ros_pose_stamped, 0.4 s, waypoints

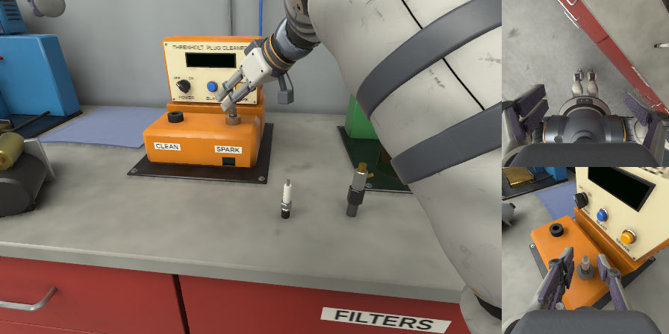R 606 -396 158, 76 13 -64, 18 -98 0, 40. L 281 -5 321, 0 0 -100, 0 -100 0, 120. Camera 109 -56 323, 68 -54 -50, -62 -79 0
right_pose: {position: {x: 0.6058, y: -0.3964, z: 0.1579}, orientation: {x: -0.902, y: -0.080, z: -0.422, w: 0.037}}
right_gripper: {position: 0.0397}
left_pose: {position: {x: 0.2813, y: -0.0050, z: 0.3214}, orientation: {x: 1.000, y: 0.000, z: 0.001, w: 0.000}}
left_gripper: {position: 0.1200}

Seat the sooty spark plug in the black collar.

right_pose: {position: {x: 0.5667, y: -0.3991, z: 0.1990}, orientation: {x: -0.904, y: -0.082, z: -0.417, w: 0.037}}
right_gripper: {position: 0.0409}
left_pose: {position: {x: 0.2811, y: -0.0049, z: 0.3216}, orientation: {x: 1.000, y: 0.000, z: 0.001, w: 0.000}}
